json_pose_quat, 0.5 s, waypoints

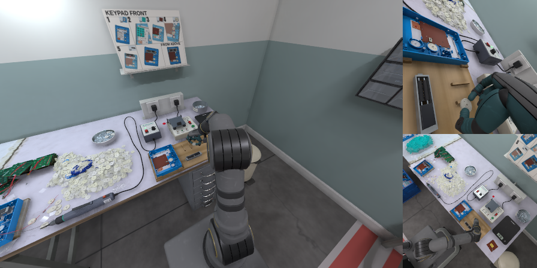R 491 -102 52, 0 -1 -100, 82 57 0, 9, tips 15 23 91, 15 53 92, 5 37 55. Base. Head -29 41. Camera 13 117 580, 66 -37 -66, -49 -87 0
{"arm": {"position": [0.491, -0.102, 0.052], "rotation": [0.002, 0.463, 0.887, -0.003], "gripper": 0.009, "thumb": [0.015, 0.023, 0.091], "index": [0.015, 0.053, 0.092], "middle": [0.005, 0.037, 0.055]}, "base": [0.000, 0.000, 0.000], "head": [-0.507, 0.715]}

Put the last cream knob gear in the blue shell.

{"arm": {"position": [0.447, 0.023, 0.051], "rotation": [-0.002, 0.290, 0.957, 0.000], "gripper": 0.000, "thumb": [0.015, 0.026, 0.089], "index": [0.015, 0.049, 0.090], "middle": [0.005, 0.037, 0.056]}}
